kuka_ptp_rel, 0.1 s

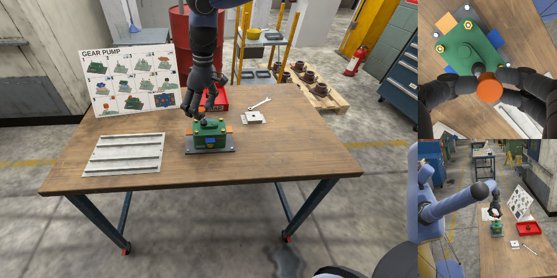R joints 126 31 -120 115 -66 26 40, 681 -115 167, -4 4 -100, -66 75 6, 22, tips 0 -22 158, 15 18 161, -15 25 160. Torso joints 648. Base. Head -12 45. Camera 136 -22 586, 69 -15 -71, -21 -98 0

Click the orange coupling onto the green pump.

PTP_REL {A1 -0.44, A2 0.03, A3 -0.28, A4 -0.05, A5 0.27, A6 -0.53, A7 -0.12}
GRIP(7.0)
